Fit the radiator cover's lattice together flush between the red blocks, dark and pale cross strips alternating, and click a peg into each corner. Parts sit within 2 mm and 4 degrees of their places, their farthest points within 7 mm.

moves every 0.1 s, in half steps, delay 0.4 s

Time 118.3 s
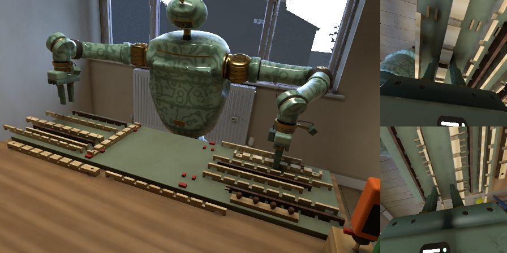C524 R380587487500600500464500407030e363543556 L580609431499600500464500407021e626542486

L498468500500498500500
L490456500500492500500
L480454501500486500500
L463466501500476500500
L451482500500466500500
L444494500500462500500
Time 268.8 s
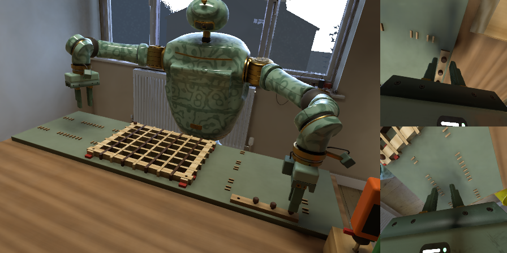C524 R401587479499600500433499426030e384538549 L570601370500600500463500407031e602553435

L500500502
hold
L500500500500500500470
hold
L500498502
hold
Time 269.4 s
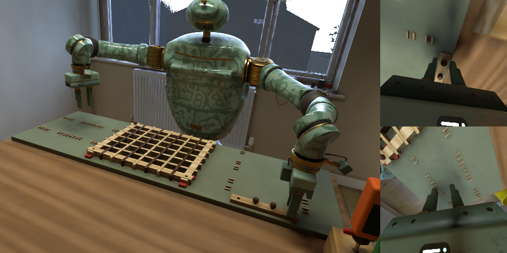C524 R401587479499600500433499426030e384538549 L570605370500600500463500407031e602555435

L502496501
L500484500
L499468502
L485456508
L469452516
L439464528
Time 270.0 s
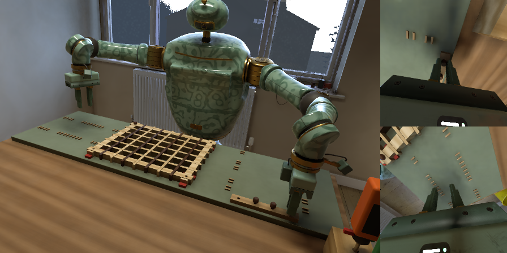C524 R401587479499600500433499426030e384538549 L570605370500600500463500407013e602555436

L415480540
L405492547
L403494548
L403496548
L400498546
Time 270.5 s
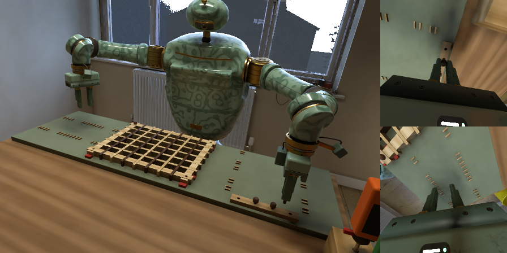C524 R401587479499600500433499426030e384538549 L563595374500600499463499407013e601551435

L400498546
L400496546
L403498548
L405498547
L410504544
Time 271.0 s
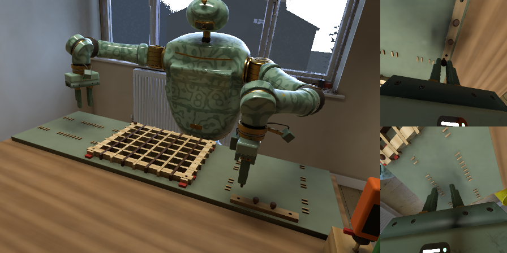C524 R401587479499600500433499426030e384538549 L537594385500600500463500407013e592550432

L419510539
L443518527
L469520516
L489514507
hold
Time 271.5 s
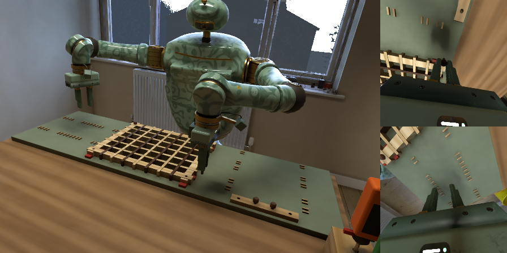C524 R401587479499600500433499426030e384538549 L512594397501600500463500407013e576549430

hold
hold
hold
hold
hold
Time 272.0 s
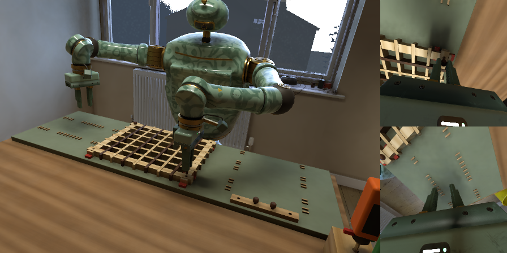C524 R401587479499600500433499426030e384538549 L504598401500600500463500407013e569550430

L502500500
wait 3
L500500500
L500504500
L500508500
L500510502
L500510502
L500510502
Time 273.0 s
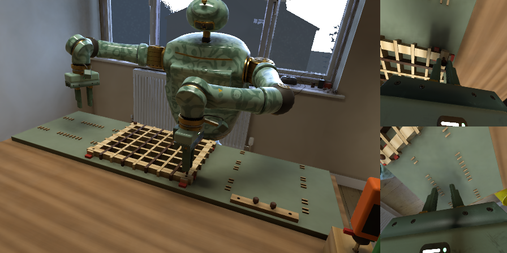C524 R401587479499600500433499426030e384538549 L504598401500600500463500407013e570551430

L500510500
L500512500
L500512500
L502510501
hold
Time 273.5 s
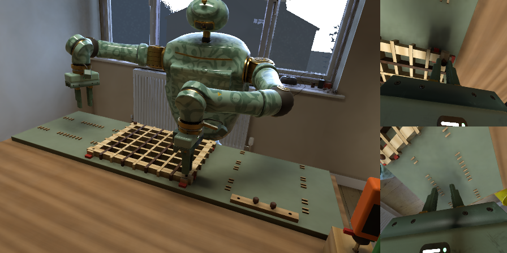C524 R401587479499600500433499426030e384538549 L504601401500600500463500407013e569552430

hold
L502506501
L502510500
L502514500
L502516501
L502520501
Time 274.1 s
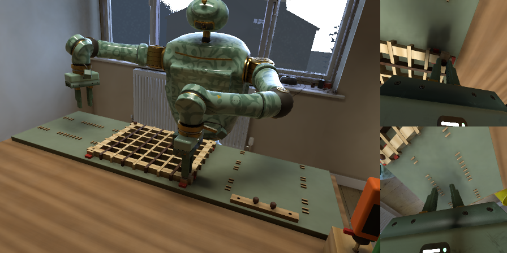C524 R401587479499600500433499426030e384538549 L504603401500600500463500407013e570554431

L502520501
hold
hold
hold
L502510500
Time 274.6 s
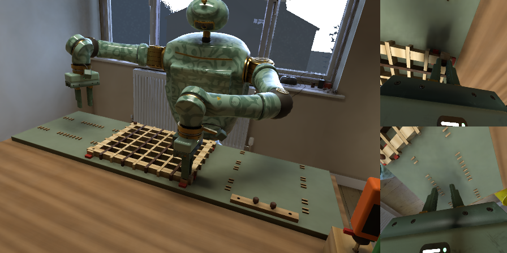C524 R401587479499600500433499426030e384538549 L504605401500600499463499407014e569555431

L502504500502500500511
L502502500
hold
L500498502
L500496502
L500484500
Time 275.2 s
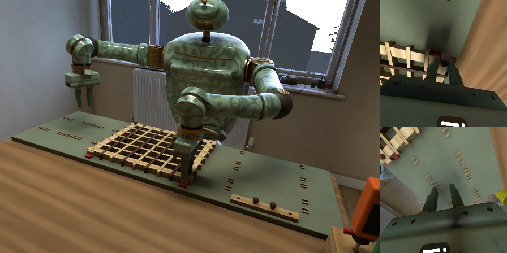C524 R401587479499600500433499426030e384538549 L504605401500600500463500407025e569555431

L506470499
L526460489
L554462476500500500504
L575474464
L589486459
L594494457
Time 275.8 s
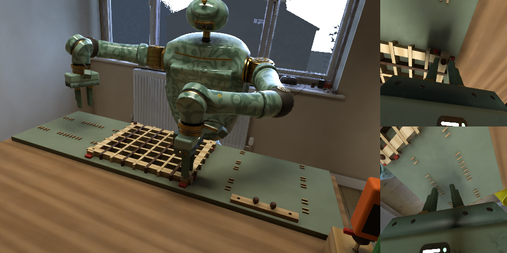C524 R401587479499600500433499426030e384538549 L505601400500600500463500407025e570553430

L596496457
L594496457
L594494455
L594496455
L594498455
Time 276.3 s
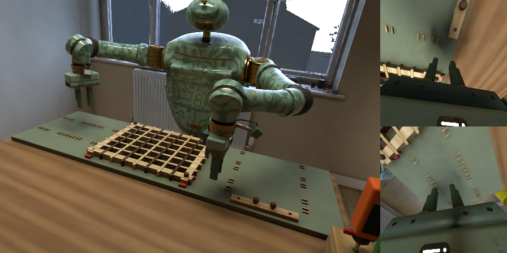C524 R401587479499600500433499426030e384538549 L526596390500600500463500407029e584550431

L589504459
L578512466
L552520476
L526522489
L507514496
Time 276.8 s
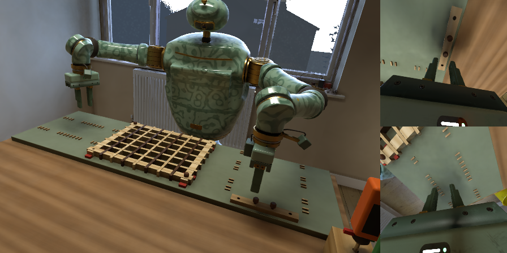C524 R401587479499600500433499426030e384538549 L550595379499600500463500407029e596551433

L502504500
hold
hold
hold
hold
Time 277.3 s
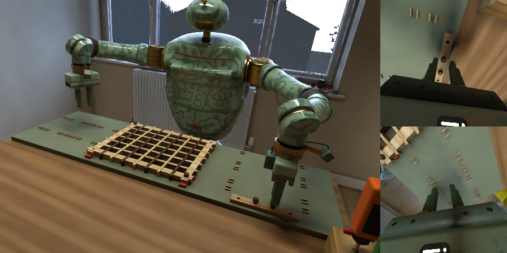C524 R401587479499600500433499426030e384538549 L560600374499600500463500407029e600553434

L499498502
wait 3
L500510500
L500522500
L500524502
L500518502
L500510500
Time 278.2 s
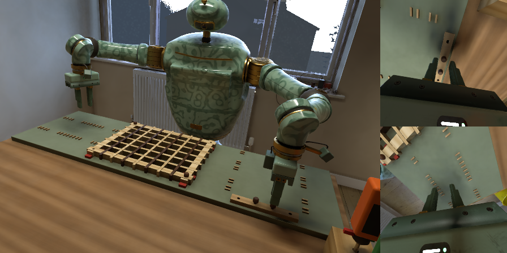C524 R401587479499600500433499426030e384538549 L560600374500600500463500407029e600553434

L500504500
hold
L502500501498500500472
hold
L500498502500500500500
